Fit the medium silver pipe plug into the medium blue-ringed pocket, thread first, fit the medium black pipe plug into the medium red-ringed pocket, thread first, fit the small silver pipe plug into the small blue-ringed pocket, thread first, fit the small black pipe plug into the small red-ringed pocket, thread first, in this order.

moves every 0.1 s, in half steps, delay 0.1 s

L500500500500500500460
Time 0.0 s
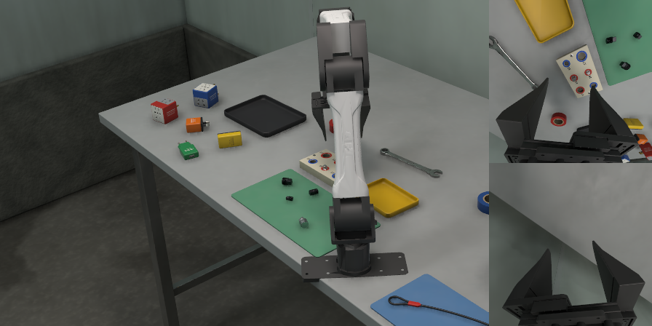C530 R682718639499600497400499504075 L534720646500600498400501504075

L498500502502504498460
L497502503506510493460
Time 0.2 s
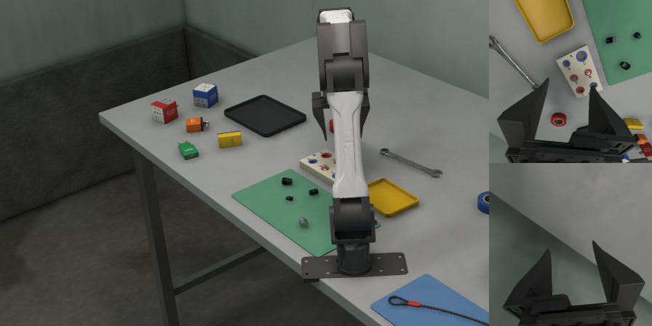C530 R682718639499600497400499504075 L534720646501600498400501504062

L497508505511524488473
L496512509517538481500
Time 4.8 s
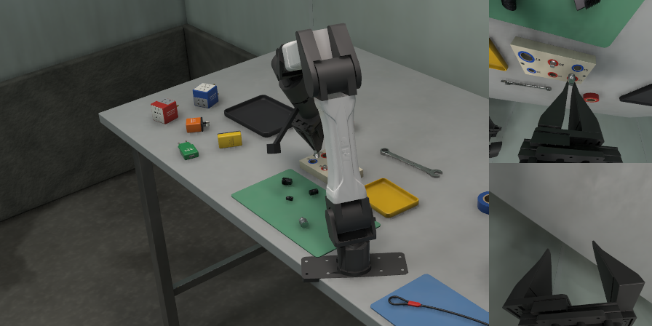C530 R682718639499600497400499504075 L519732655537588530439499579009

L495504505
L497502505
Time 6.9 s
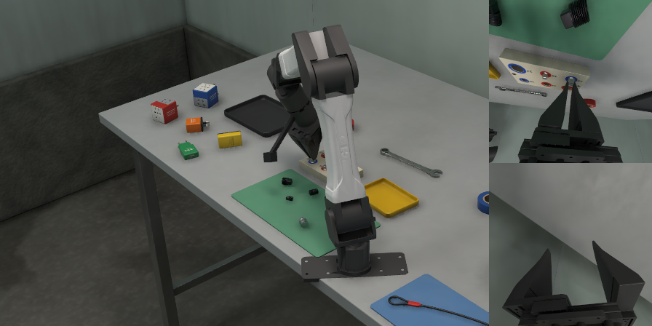C530 R682718639499600497400499504075 L517737656536588531438498579018

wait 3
L498492500500500500500
L497480495502502498500
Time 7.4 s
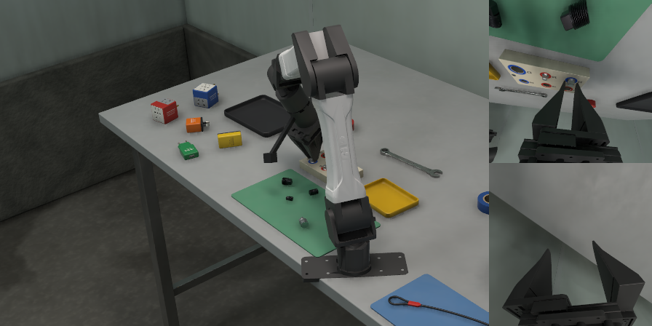C530 R682718639499600497400499504075 L517737656536588531438498579019

L497474477501510494500
L494474454500518490506
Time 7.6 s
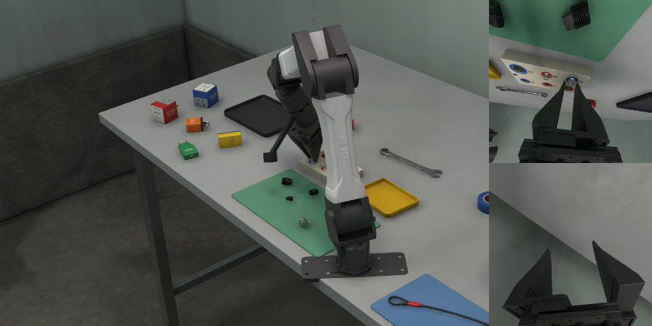C530 R682718639499600497400499504075 L517736655537588530438498579019

L491484424500528482500
L490498401504532474500
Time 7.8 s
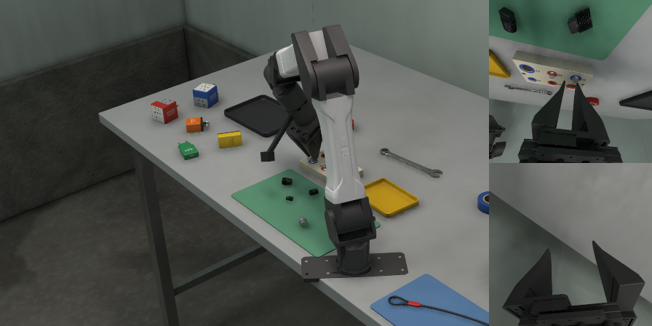C530 R682718639499600497400499504075 L516734651540587528443500582025

L488508393511532470500
L489512397516526467500
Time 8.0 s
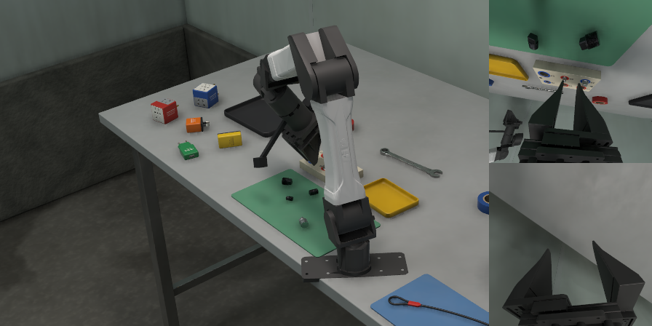C530 R682718639499600497400499504075 L515734643550583524451504587025

L492516418517518471500
L497518442515510479500
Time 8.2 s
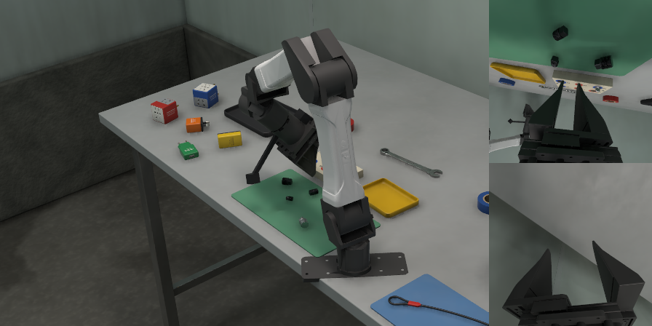C530 R682718639499600497400499504075 L514735632560577522460505592025

L499516469511506488500
L501514486
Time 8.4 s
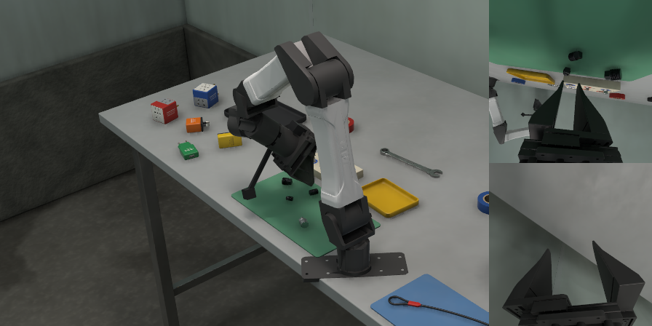C530 R682718639499600497400499504075 L513737626566571523464503593025

hold
hold
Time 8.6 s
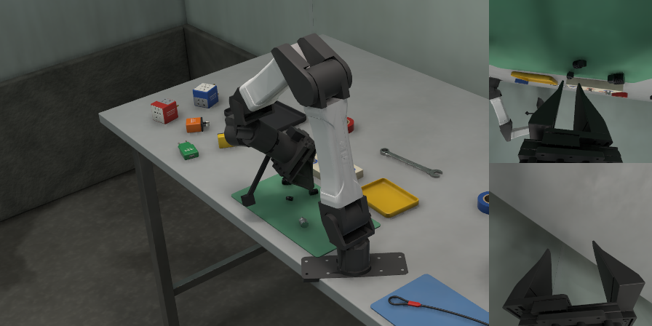C530 R682718639499600497400499504075 L513738625568569524465501594025

hold
L498508498
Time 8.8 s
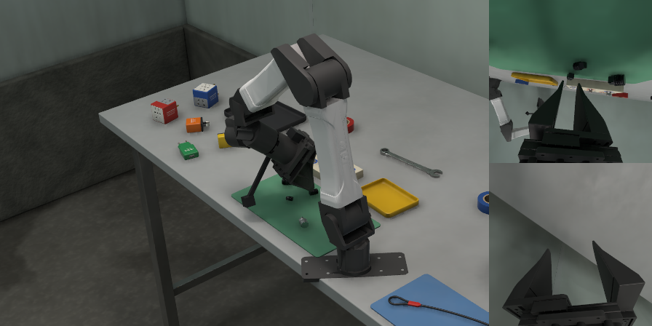C530 R682718639499600497400499504075 L513738625568569524466501594025

L499516496498500500500
L499520496
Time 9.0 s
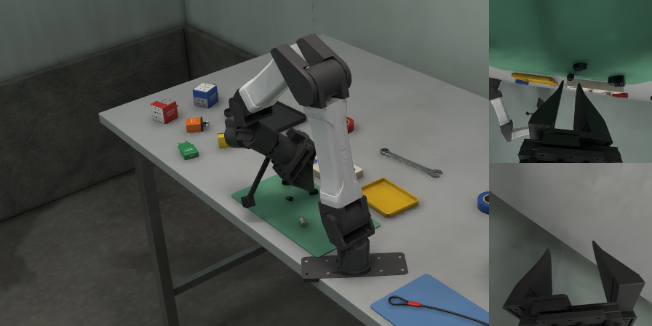C530 R682718639499600497400499504075 L513739625568569524466501594025

L498520498498500500500
L500518500
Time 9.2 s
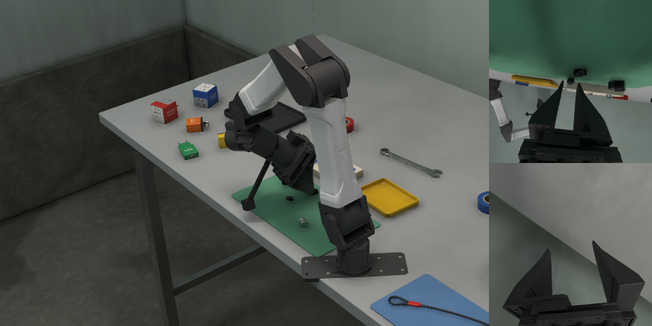C530 R682718639499600497400499504075 L513741624568569524466502594025

L500516500
L498510498
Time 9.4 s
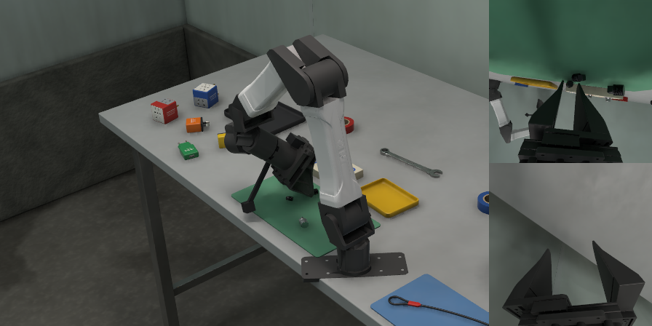C530 R682718639499600497400499504075 L513742625568569523466502594025

hold
hold
L500506498498500500483
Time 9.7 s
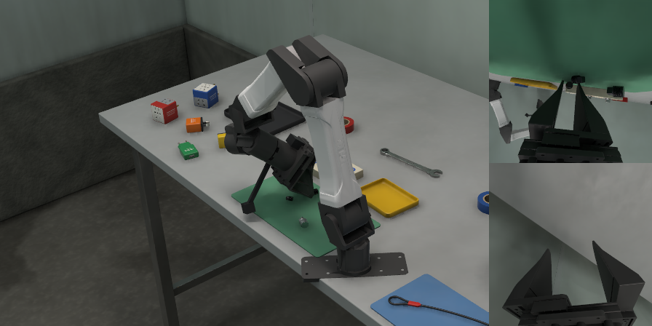C530 R682718639499600497400499504075 L513743624568569524466502594025

hold
hold
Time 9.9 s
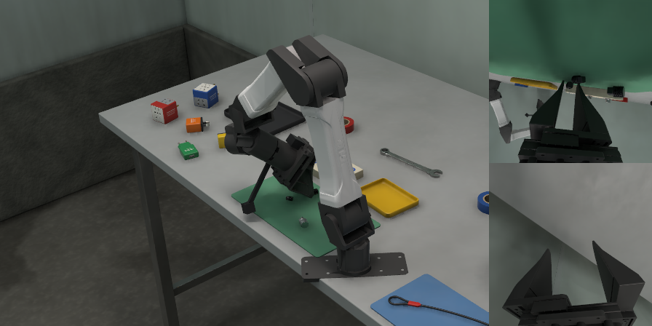C530 R682718639499600497400499504075 L513743624568569523465503594012

hold
hold
L500506500500500500497
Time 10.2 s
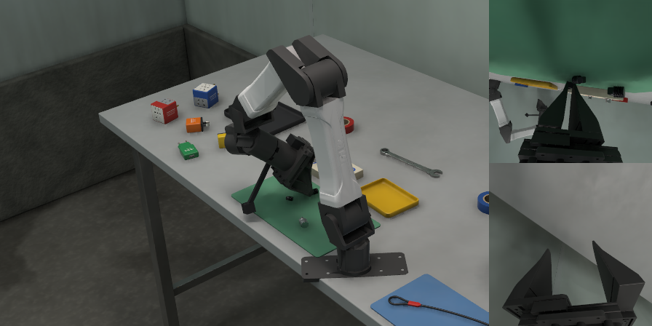C530 R682718639499600497400499504075 L513743624568569523466503594009

hold
hold
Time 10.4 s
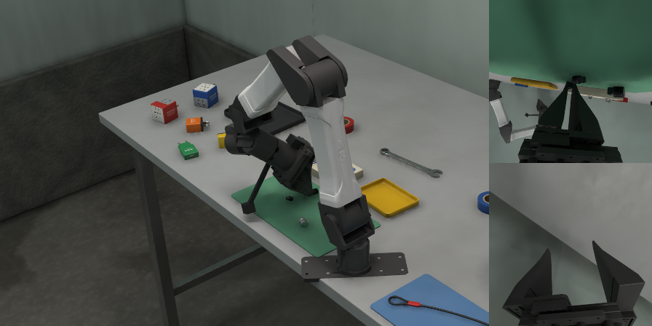C530 R682718639499600497400499504075 L513743624568569523466502594009

L498492500
L500476502502500500500
L503460505499504504500
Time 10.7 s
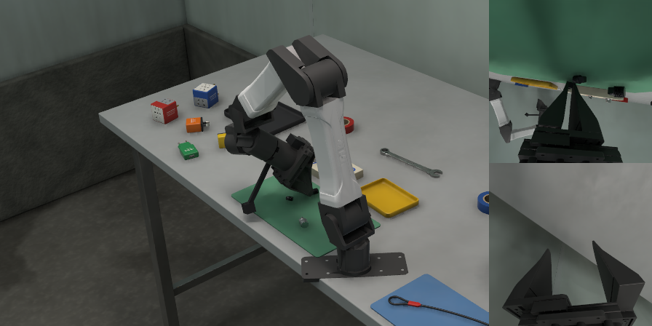C530 R682718639499600497400499504075 L513742624569569523466503594009

L505450507494506509500
L509454514479514518500
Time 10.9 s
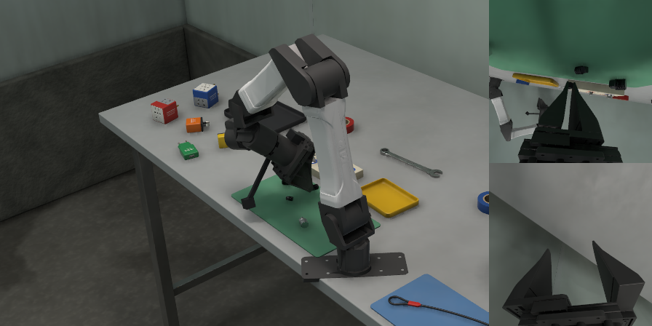C530 R682718639499600497400499504075 L513738624568570521467503594009

L516466520467522529500
L522478530459530544500
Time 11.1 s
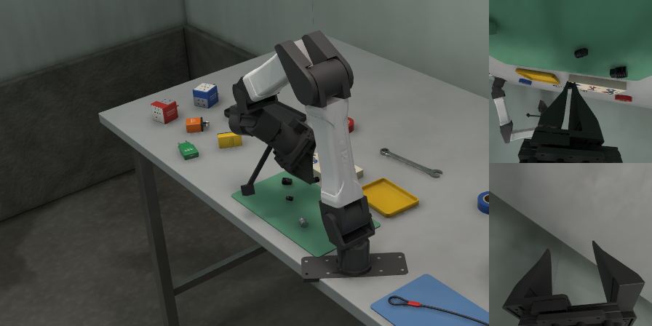C530 R682718639499600497400499504075 L514734626564575513471509595009

L525486534459532554500
L526490537461532563500
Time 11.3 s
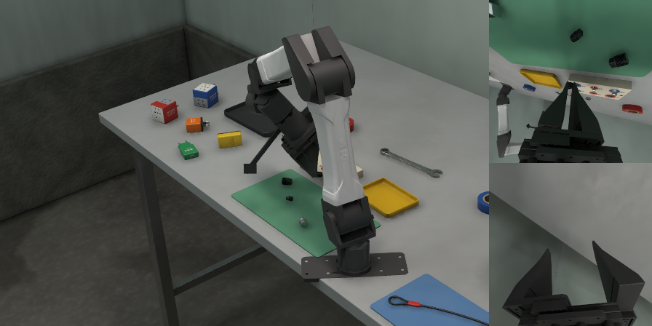C530 R682718639499600497400499504075 L516733629553585496479518596009

L528490537468532569500
L530488540478532571500
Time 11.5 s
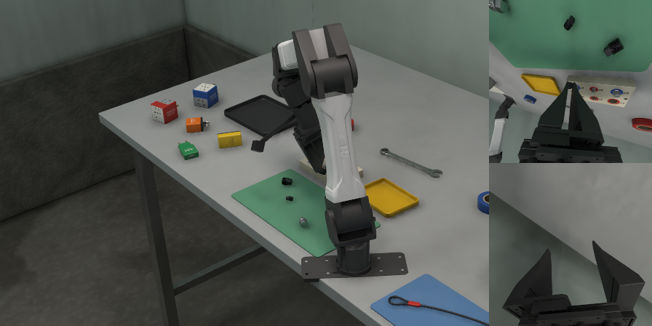C530 R682718639499600497400499504075 L519732633533592481484526595009

L529486542487532573500
L529486544499532576500
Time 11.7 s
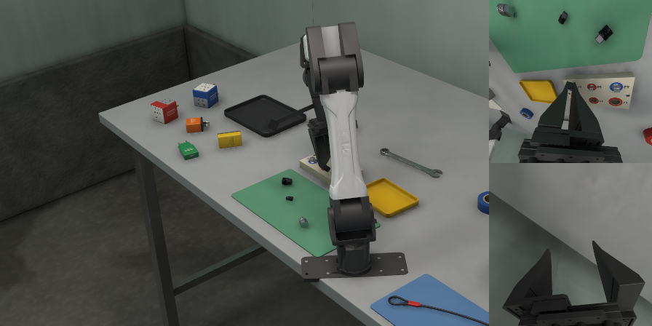C530 R682718639499600497400499504075 L521731636509596472488529595009

L530486546509532576500
L530486546518532572500
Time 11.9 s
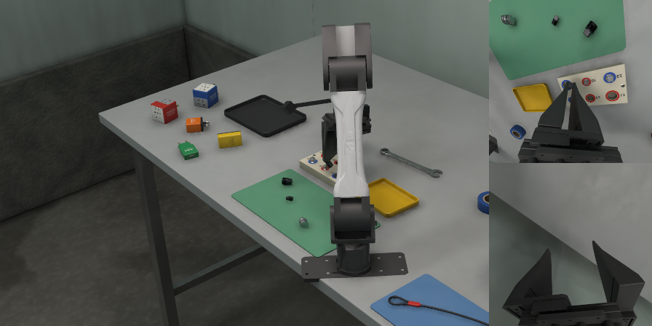C530 R682718639499600497400499504075 L524730641482595473491526596009

L530488546525532569500
L529490546531532561500
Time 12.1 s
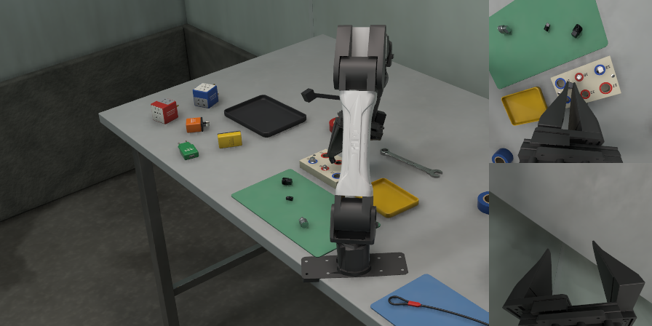C530 R682718639499600497400499504075 L527728645459589482496518598009

L527496541533530551500
L520506527525522534500
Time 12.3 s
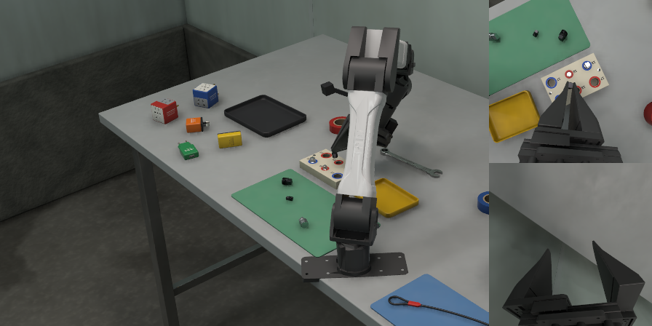C530 R682718639499600497400499504075 L529727649441581496504508600009

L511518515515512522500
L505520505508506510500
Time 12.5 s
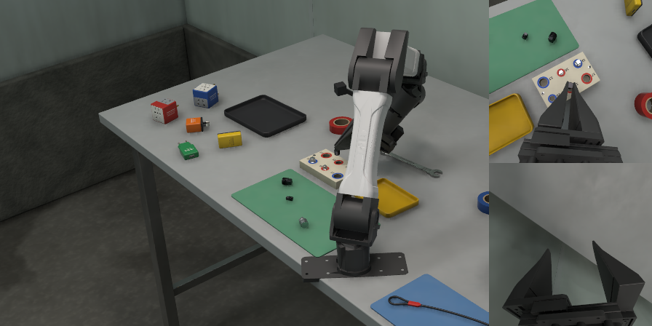C530 R682718639499600497400499504075 L531728652433574506510501599009

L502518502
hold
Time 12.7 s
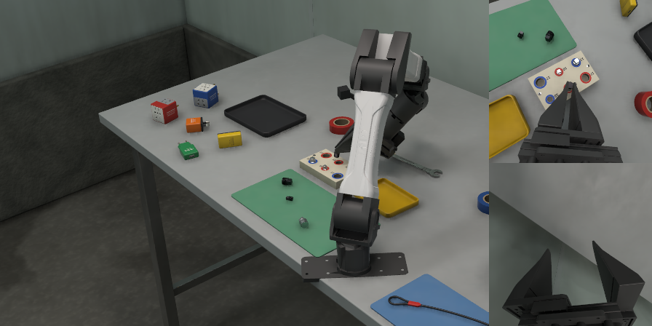C530 R682718639499600497400499504075 L531730652432573509511499599009

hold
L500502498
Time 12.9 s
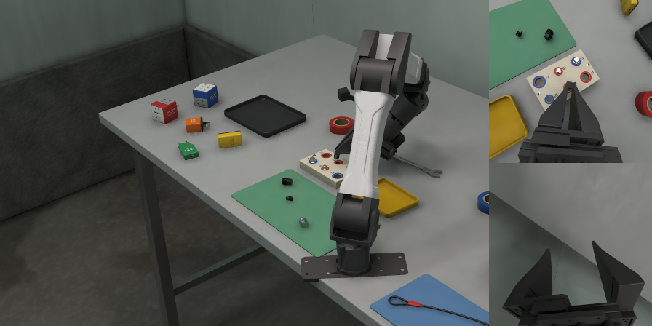C530 R682718639499600497400499504075 L531731652432573509511499599009

hold
hold
L500500500500500492500
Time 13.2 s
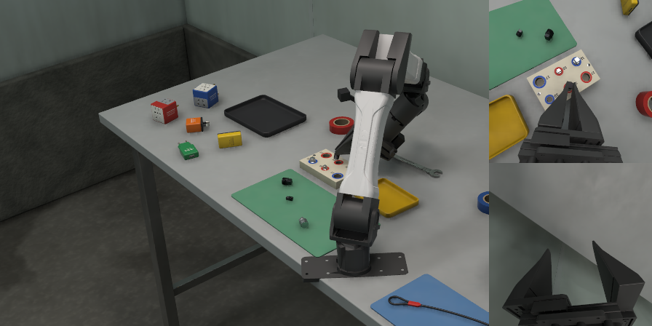C530 R682718639499600497400499504075 L531731652432573509511499599009

L500498500499500479500
L502498500498502471500
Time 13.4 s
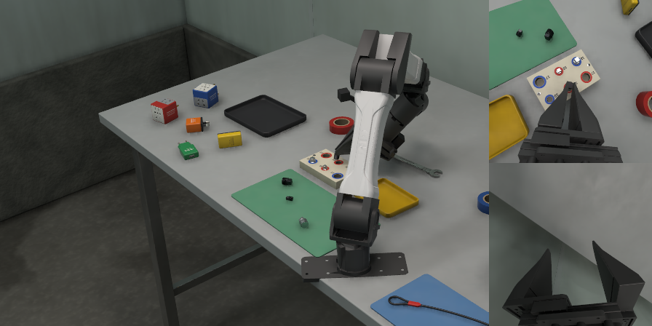C530 R682718639499600497400499504075 L531731652433573508511499599009

L500496500500500471500
L498496500500500482500
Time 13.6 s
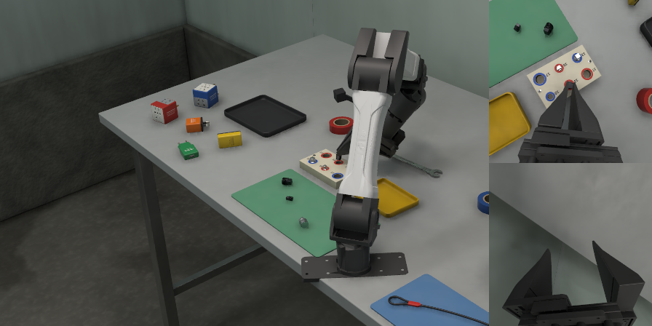C530 R682718639499600497400499504075 L532731652440579508512499599009

hold
hold
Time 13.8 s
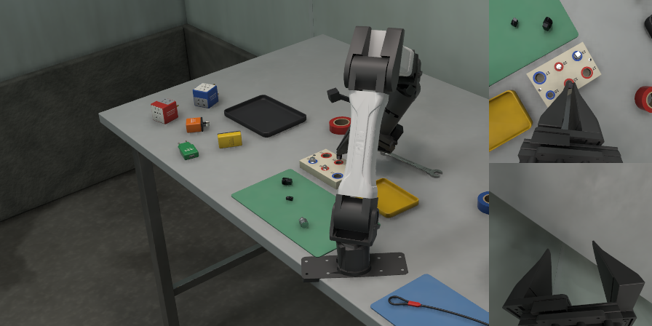C530 R682718639499600497400499504075 L532731652446583508511498599009

L498504500
L496510499
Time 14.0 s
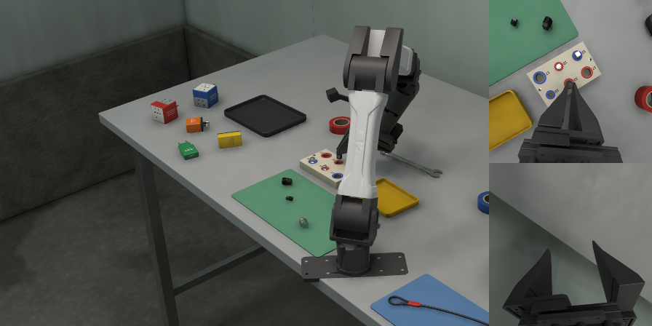C530 R682718639499600497400499504075 L532731652446584508512498599009

L497514497498500500500
L497516497
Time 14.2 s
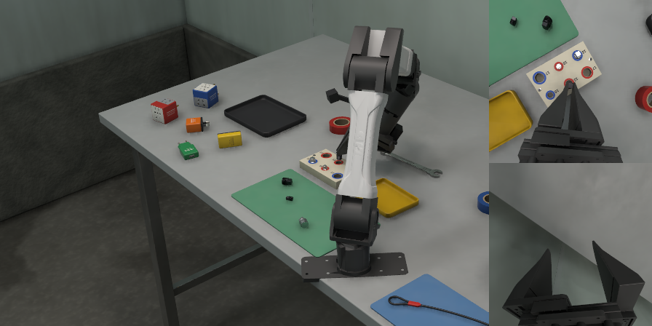C530 R682718639499600497400499504075 L531732652446584508512498599009

L498516500
L498516500
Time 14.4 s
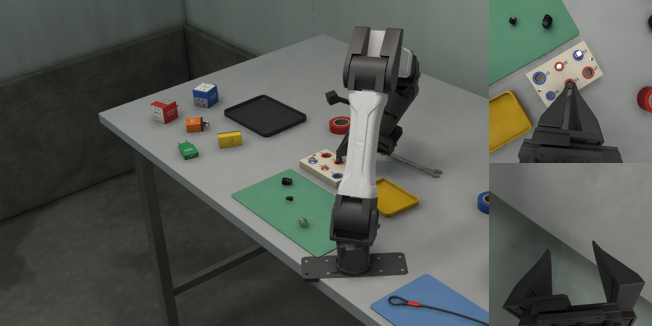C530 R682718639499600497400499504075 L531733652446584508512498599009

L498516500
L497516497
